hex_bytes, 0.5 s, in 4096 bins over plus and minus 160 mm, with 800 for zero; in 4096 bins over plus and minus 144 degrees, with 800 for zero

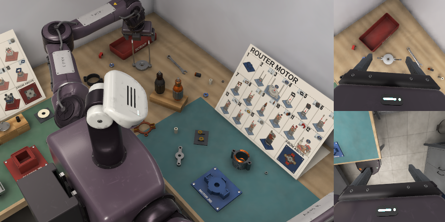R 407 930 354, 0 100 0, 59 0 -81, 110. L -113 1103 1365, 4 87 49, 100 0 -8, 97. Base. Camera 1269, 0 75 66, 100 0 0

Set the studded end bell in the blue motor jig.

80080080080080080000076B8069118068027FC1E4800800800
